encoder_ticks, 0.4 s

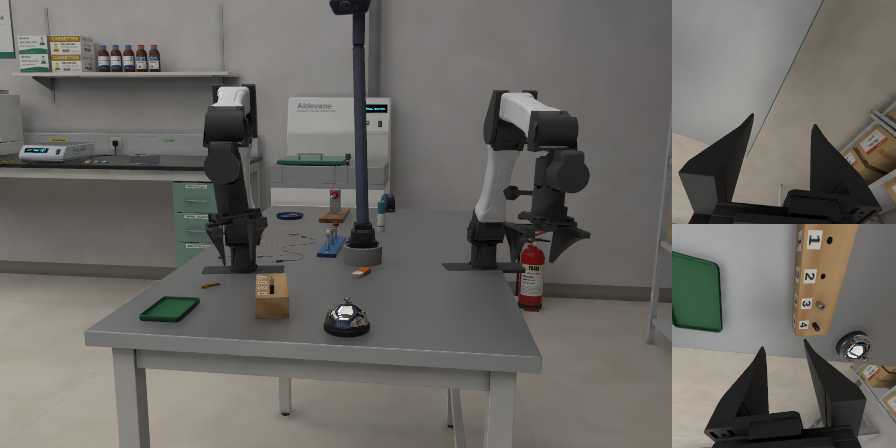R joints 1 16 87 71 82 -13, 389 -279 116, 11 14 -98, -26 96 11, 50. L joints 0 24 78 78 88 3, 399 291 112, 2 -3 -100, -5 100 -3, 75. Camera 1528 -158 404, -98 6 -19, 6 100 0
2062,2229,3037,2852,2983,1900,50,2050,2319,2931,2931,3051,2083,75

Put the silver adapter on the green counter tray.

2046,2123,3178,2749,2875,1776,42,2050,2319,2931,2931,3051,2083,75
